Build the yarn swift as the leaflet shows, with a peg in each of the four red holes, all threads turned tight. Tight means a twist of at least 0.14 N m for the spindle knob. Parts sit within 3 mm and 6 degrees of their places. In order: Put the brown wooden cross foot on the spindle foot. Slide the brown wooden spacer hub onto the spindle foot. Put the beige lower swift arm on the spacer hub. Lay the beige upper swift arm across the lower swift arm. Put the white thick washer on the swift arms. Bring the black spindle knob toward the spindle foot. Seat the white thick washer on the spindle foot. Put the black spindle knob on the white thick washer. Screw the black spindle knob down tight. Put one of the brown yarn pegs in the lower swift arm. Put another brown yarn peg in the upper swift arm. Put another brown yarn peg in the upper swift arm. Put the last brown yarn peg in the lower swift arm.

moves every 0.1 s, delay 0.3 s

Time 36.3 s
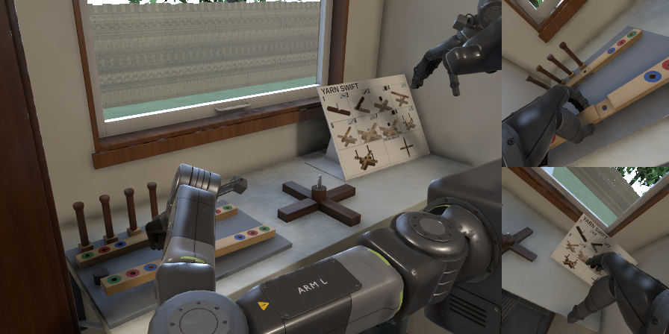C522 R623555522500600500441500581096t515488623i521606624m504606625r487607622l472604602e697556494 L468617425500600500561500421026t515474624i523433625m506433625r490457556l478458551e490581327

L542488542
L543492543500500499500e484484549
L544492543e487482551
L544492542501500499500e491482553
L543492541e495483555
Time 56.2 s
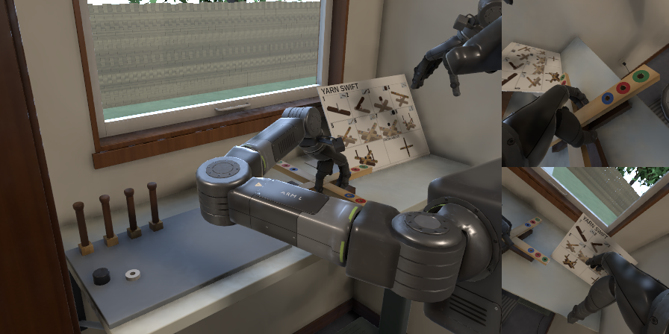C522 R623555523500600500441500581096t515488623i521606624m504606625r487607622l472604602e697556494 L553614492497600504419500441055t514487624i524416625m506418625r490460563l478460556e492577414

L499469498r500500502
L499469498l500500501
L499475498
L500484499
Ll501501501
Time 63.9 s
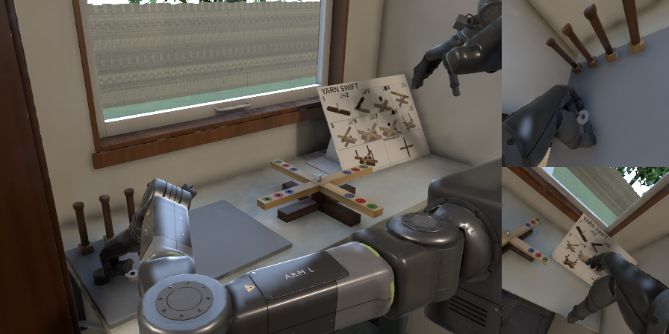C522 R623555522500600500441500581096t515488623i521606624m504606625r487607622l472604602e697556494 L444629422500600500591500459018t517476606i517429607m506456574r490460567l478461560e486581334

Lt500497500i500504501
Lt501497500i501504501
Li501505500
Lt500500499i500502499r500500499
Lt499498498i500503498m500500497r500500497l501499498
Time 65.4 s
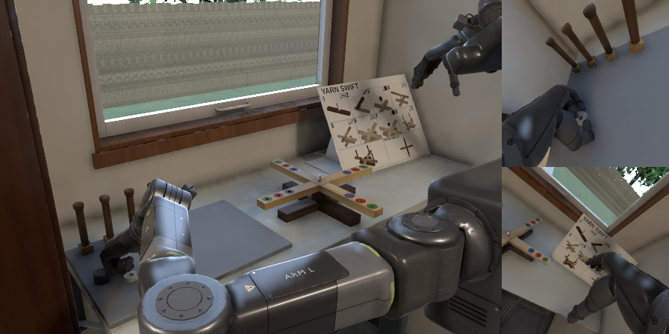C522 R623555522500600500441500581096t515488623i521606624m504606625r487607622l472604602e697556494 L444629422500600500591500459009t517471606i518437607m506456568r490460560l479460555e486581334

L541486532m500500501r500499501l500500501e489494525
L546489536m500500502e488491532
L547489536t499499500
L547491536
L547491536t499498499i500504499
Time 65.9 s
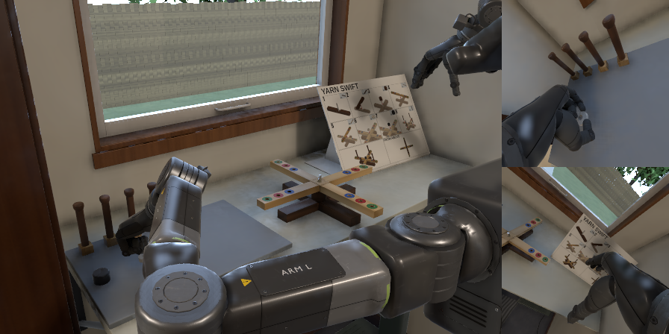C522 R623555522500600500441500581096t515488623i521606624m504606625r487607622l472604602e697556494 L451621427500600500591500459009t518470606i518437608m506456565r490459558l478459553e484580340

L547491536t500497499i501505499
L547490535i501505498m500500499r500500499
L547490535t500497499i501505498l501500499e499490554
L546491536m500500498r500499498e502488554
L546491535
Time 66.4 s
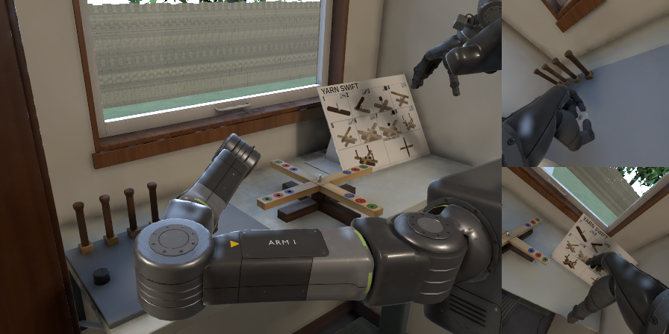C522 R623555522500600500441500581096t515488623i521606624m504606625r487607622l472604602e697556494 L474617445500600500591500460009t517470606i518437608m506456567r490458560l478459554e479576359

L547491535t500498499
L547490535500501500500t500499499i501504498m500500501r499500500
L546490535m500500502r500501501l500500501e519483554
L546491535r500501502e524469549
L546490535t500499500e529466547
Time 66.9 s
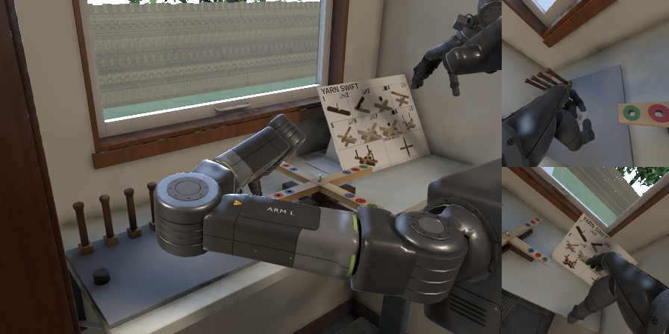C522 R623555523500600500441500581096t515488623i521606624m504606625r487607622l472604602e697556494 L499612464500600500591500460008t517470606i518438608m506456565r490457558l479459553e481571386

L546490535e533471546
L546490535e536475545
L545490534t500498499e538483542
L545490534i500505497r500500499e539491541
L545491534e540496538
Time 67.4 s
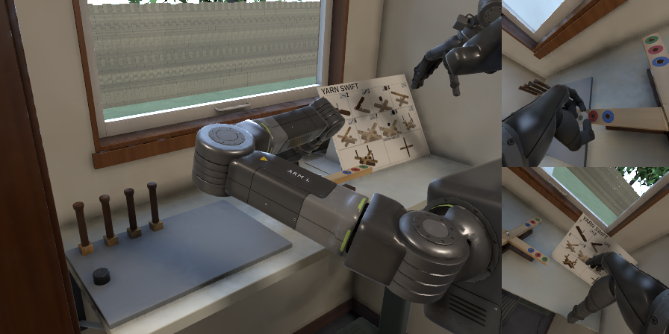C522 R623555523500600500441500581096t515488623i521606624m504606625r487607622l472604602e697556494 L521608482500600500591500459008t518470607i518438608m506456567r490459560l479459554e493559411

L539492529m500500499e538498533
L531493523t500497499l500500499e531498524
L518495513m500500498r499499499
L508498505t500498499i501504498m500500499
L501499500t500499499m500500501r500500501
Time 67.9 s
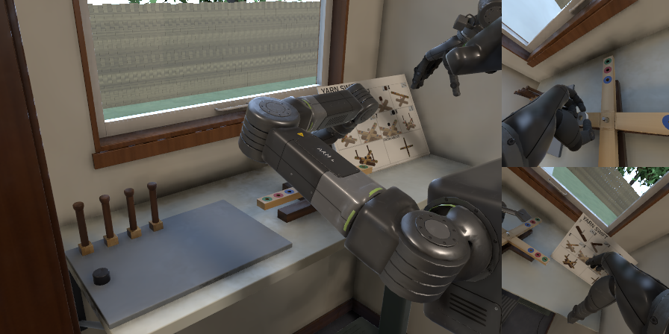C522 R623555523500600500441500581096t515488623i521606624m504606625r487607622l472604602e697556494 L541604498500600499591500459008t518470607i518438608m506456567r490459559l479459554e512554430

Ll501500501
Lm500500502
hold
hold
L499499498
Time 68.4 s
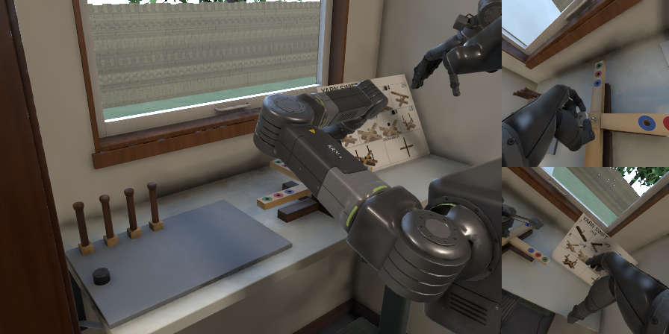C522 R623555523500600500441500581096t515488623i521606624m504606625r487607622l472604602e697556494 L548603503500600500591500459008t518470606i518438608m506456566r490458559l478459553e517554434

L498499497
hold
hold
hold
L500506501
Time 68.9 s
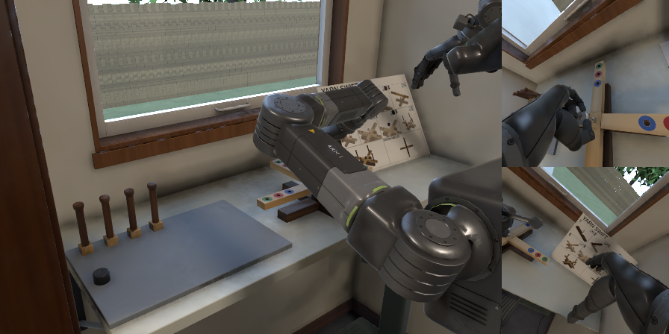C522 R623555523500600500441500581096t515488623i521606624m504606625r487607622l472604602e697556494 L548603503500600500591500459008t518470606i518438608m506456567r490458560l479459554e517554434

L500513503
L500515503
L499511501
L499506498
L500502497
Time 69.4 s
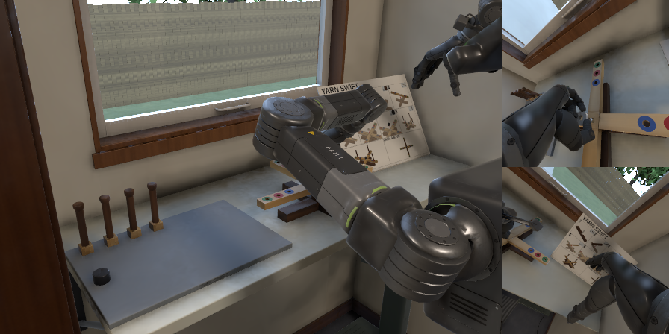C522 R623555523500600500441500581096t515488623i521606624m504606625r487607622l472604602e697556494 L548606503500600500591500459008t518470606i518438608m506456567r490458560l479459554e517555434

L501500498
L501501500
L500505500
L500509499
L499510498
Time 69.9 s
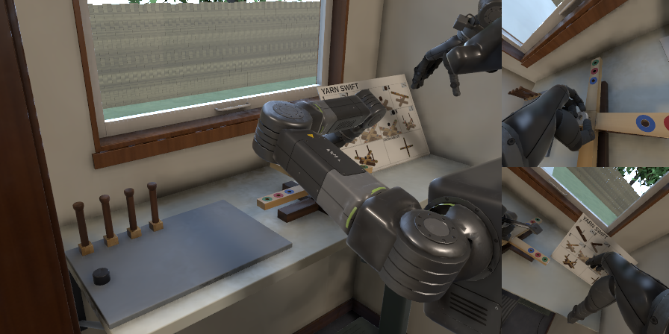C522 R623555523500600500441500581096t515488623i521606624m504606625r487607622l472604602e697556494 L548609504500600500591500459008t518470606i518438608m506456567r490458560l479459554e517557435

L499508498t500498500i500501501r500500501l500501501
L499505498t500498501m500501507r500501506l500502506
Lt500496501i500503502
Lt500495501i500504501r500501505
Li500505501
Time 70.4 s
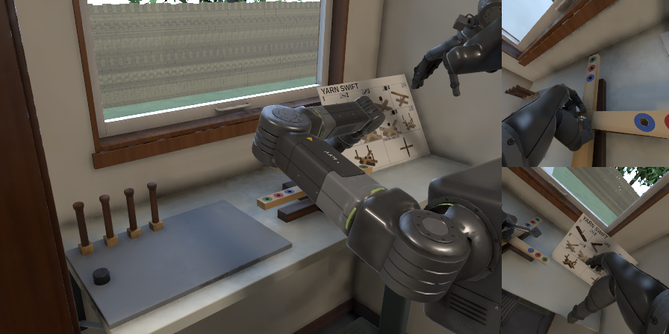C522 R623555523500600500441500581096t515488623i521606624m504606625r487607622l472604602e697556494 L548613504500600500591500459005t518469606i519441606m506456567r490458560l479460554e517559435

Lt500497500i501505500
Lt500500498i500501498l500500499
Lt500502499i500498499r500500499
Lt499507500i498490500
Lt499513501i498482501r499500500l500500501
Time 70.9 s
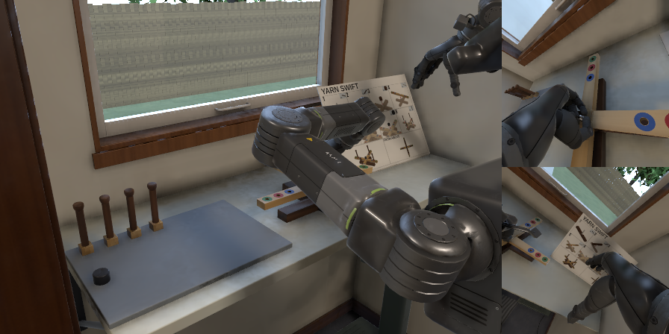C522 R623555523500600500441500581096t515488623i521606624m504606625r487607622l472604602e697556494 L548613504500600500591500459000t518464607i519447608m506457573r490460566l479461560e517560435

Lt499512499i498482500r500500501l500500501
Lt499510500
Li499494500
hold
Lt500501500m500499502
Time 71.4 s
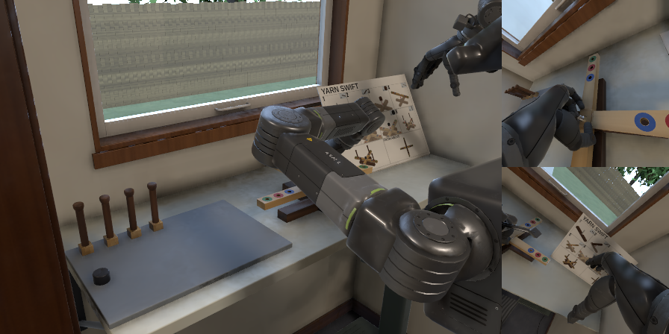C522 R623555523500600500441500581096t515488623i521606624m504606625r487607622l472604602e697556494 L548613504500600500591500459019t517477606i517429608m506457573r490460566l478461560e517560435

L500495499
L500487499
L500477499m500500501e503486497
L500469498m500501500
L500469498
L500475498m500500499
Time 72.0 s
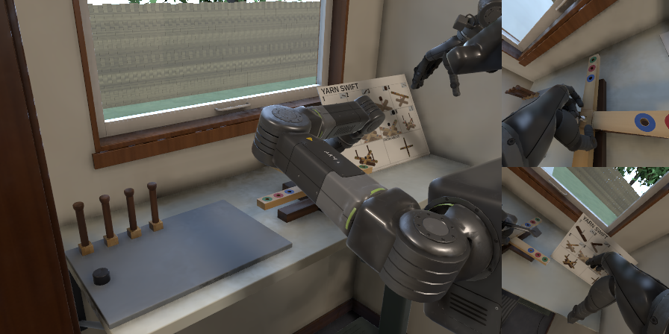C522 R623555523500600500441500581096t515488623i521606624m504606625r487607622l472604602e697556494 L548612504500600500591500459025t517480607i516425608m506456575r490460566l478461560e517559435

L500484499
hold
hold
hold
hold
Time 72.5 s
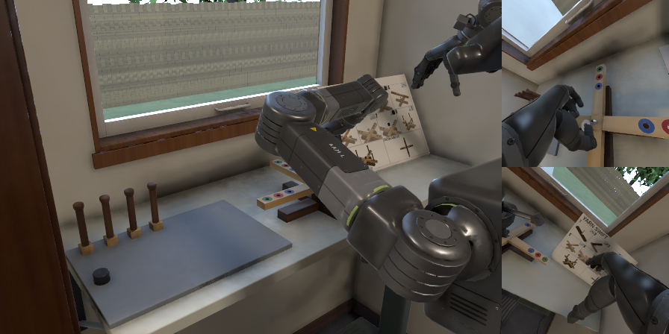C522 R623555523500600500441500581096t515488623i521606624m504606625r487607622l472604602e697556494 L548600504500600500591500459025t517480607i516425608m506456574r490460566l478461560e518553434

Lt500502503i500497505m500500504
Lt502510512i501487514m499496522
Lt501520517i503477516m499472544
Lt497527513i505474510m500448545
Lt500521505i505486504m501447528
Lt498512500i505496501m502462508
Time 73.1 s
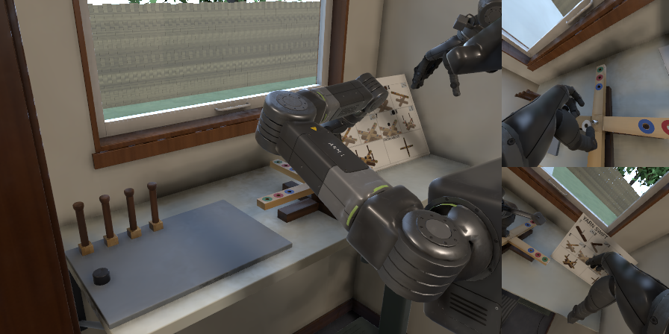C522 R623555523500600500441500581096t515488623i521606624m504606625r487607622l472604602e697556494 L548599504500600500591500459035t518486614i516416618m506456588r490460566l478461560e518553434

Lt499505499i503498500m501482500
hold
hold
R491507498t500502501i500498501m500497500r500497500l500498501 L488500490t500497501i500504501m500503500
R482516497499500501500t500508501i500492501m500492500r500492500l500494503 L476501481500501500500t500492501i500510501m500509500
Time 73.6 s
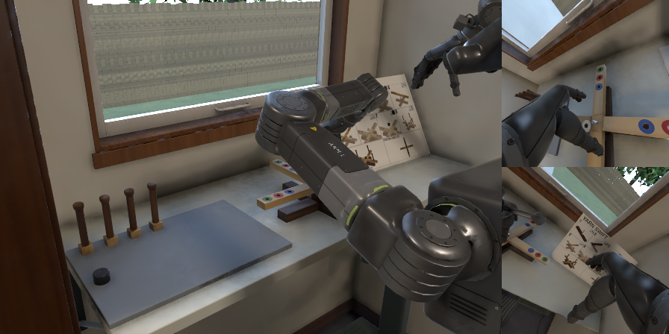C522 R623555523500600500441500581096t515488623i521606624m504606625r487607622l472604602e697556494 L548599504500600500591500459096t515512623i523396625m506395625r490460566l478461560e518553434

R470526495499500502500t500511501i500489501m500488500r500488500l500492504 L462503472t500489501i500515501m500512500e464500471
R463531495498500503500t500512500i500487500m500488500r500488500 L454504466t500488500i500512500m500512500e459501463
R460535494498500503500t500512500i500489500m500488500r500488500l500496502 L450504463500501500500t500489500i500511500m500512500e459503459
R461536495498500503500t500513500i500488500m500488500r500488500l501493503 L450503462500502500500t500488500i500511500m500512500e460507455
R461536495498499504500t500506500i500497500m500498500r500494500l501491503 L451504462t500486500i500511500m500512500e464506452
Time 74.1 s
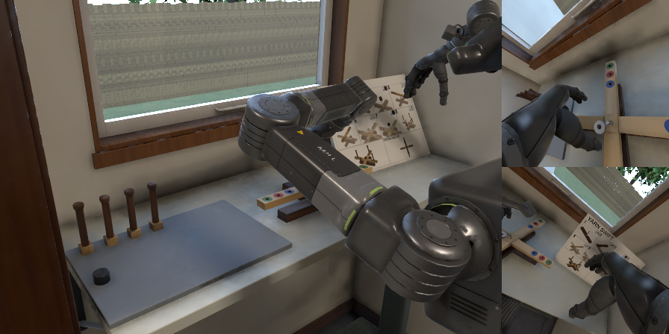C522 R615562522498600499441500581084t515497624i521596626m504597625r488597622l472598606e695557495 L538601497500600500591500458082t515503624i523407626m506404625r490460566l478461560e510553428

R460538495498499504500t501517500i500492500m500496500r500495500l501490502 L450505462t500498500i500499500m500501500
R460536495498500503500t500502500i500498500m500497500 L450504463500501500500t501490499i500503499m500504499r500500498l501499499
R460536495498500503500t500510500i500494500 L450504463t500499500i500503500m500502500r500500499l501500500
R460536495498500503500t499495500i500501500 L449505462499502500500t500496500i500505500m500505500
R461537495498500504500i500501500e475510510 L450504462i501500500m500501500r500500501e484511446
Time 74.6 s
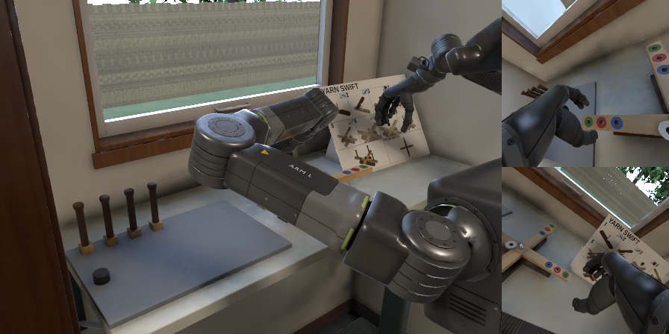C522 R595581520493600495441500581055t516515624i521583626m504586625r488584622l473586609e688562501 L513603479500600500590500456056t515488624i523418626m506418625r490460566l478461560e491555405

R462536495498500504500 L450504462500501500500t501486498i500506499m500506499r500500499l500500499
R464534496498500503500 L451504463500501500500t500499500i500501500m500502500r500500501l500499500
R471527497499500502500 L451505463500501500500t500493500i500505500m500504500r500500499l500500499
R479519498499500502500 L450504463500501500500t499506501i500498501m500499501r500500501l500500501
R490509498 L451504463500501500500i500499500
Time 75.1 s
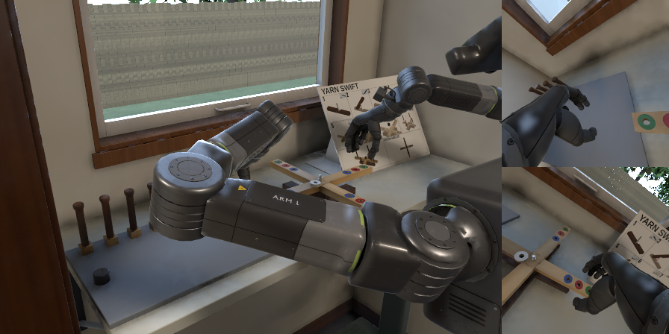C522 R576599518488599491441500580056t515512624i521582626m504583625r488583622l473585609e676567506 L488606461500600500589500454040t516479624i524424625m506423625r490460565l479461559e481562378

L452504463500501501500t500504500e504514456
L452504463500501501500e506512460
R502499500 L451504463500501501500e507512464
L451505463500501500500e507513469
L451504464500501500500e508511473
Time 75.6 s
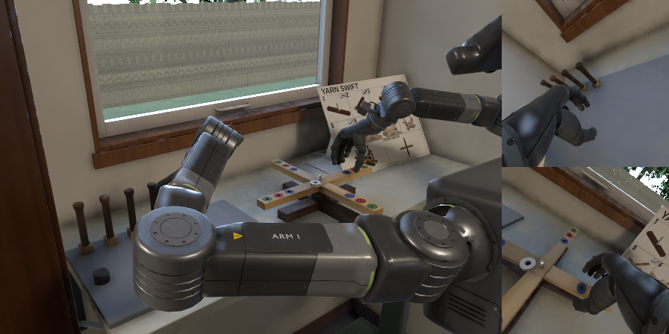C522 R568606517486599490441500580056t515512624i521582626m504583625r488583622l473585609e668570508 L464608443500600500588500452044t515482624i524424625m506424625r490460566l479461560e480571354

L452503464500501500500
L454503465500501501500
L462503471500501501500
L473502479
L486500489
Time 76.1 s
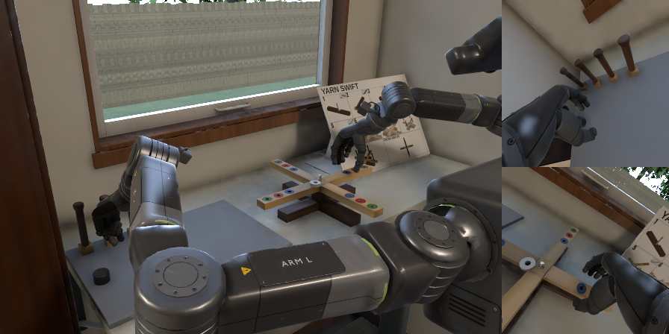C522 R568606517486599490441500580056t515512624i521582626m504583625r488583622l473585609e668570508 L439611425501600500587499450044t515482624i524424625m506424626r490460566l479461560e484576340

hold
hold
L502498500
hold
hold
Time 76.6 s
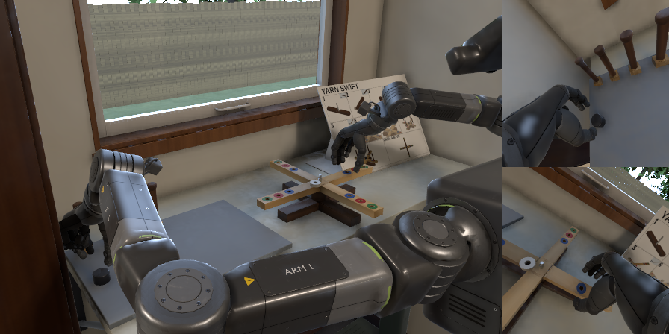C522 R568606517486599490441500580056t515512624i521582626m504583625r488583622l473585609e668570508 L429612418500600500586500449044t515482624i524424625m506424626r490460566l479461560e486578336

hold
L503498501
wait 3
L501506500
L501514501
L501521500
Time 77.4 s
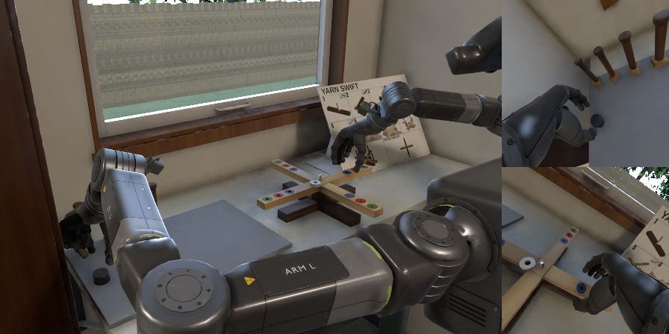C522 R568606517486599490441500580056t515512624i521582626m504583625r488583622l473585609e668570508 L430612418500600500586500450044t515482624i524424625m506424626r490460566l479461560e485578336

L501522500
L502519499
L502512500
L502506500
hold
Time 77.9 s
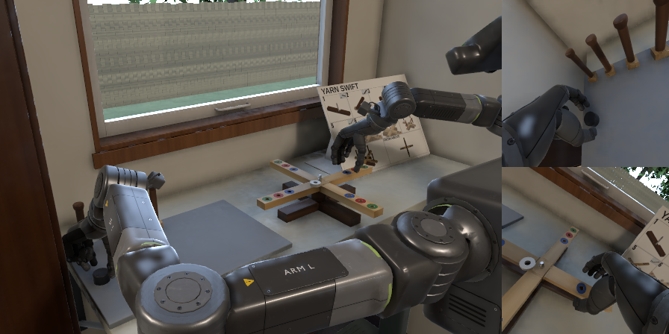C522 R568606517486599490441500580056t515512624i521582626m504583625r488583622l473585609e668570508 L430621419500600499586500450044t515482624i524424625m506424626r490460566l479461560e486579336

hold
Lt500497500i500502500m500503500
Lt500495500i500505500m500505500
Lt500495500m500505500
Lt500496500i500505500m500505500
Lt500496500i500504500m500505500
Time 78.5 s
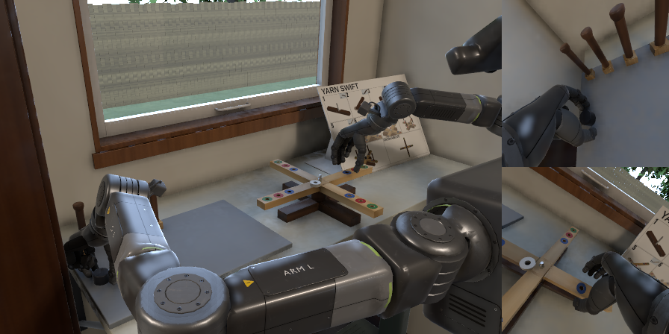C522 R568606517486599490441500580056t515512624i521582626m504583625r488583622l473585609e668570508 L430624419500600500586500450043t515482624i524424625m506424626r490460566l479461560e486579335

Li500504500m500505500
Lt500496500i500505500m500506500
Lt500499500i500504500m500501500
Lt500501500i500505500
Lt500498500i500501500m500503499
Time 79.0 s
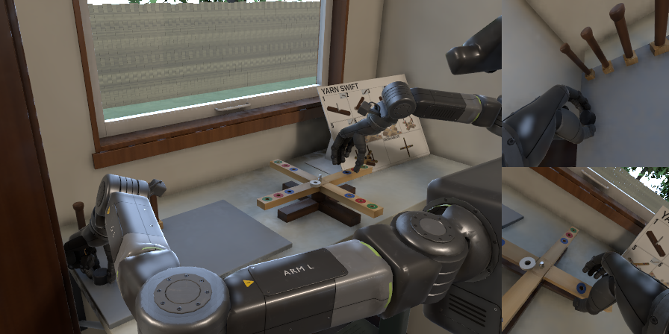C522 R568606517486599490441500580056t515512624i521582626m504583625r488583622l473585609e668570508 L430623419500600500586500450029t515476624i524431625m506432626r490460566l479461560e486579335

Lt501489498i499503499m500507498r500500498l500500498
Lt501482496i499505498m500509497r500500497
Li499506498l501500497
Lt501483496i499507498m499509497r500500497l501499497
Lr500500497
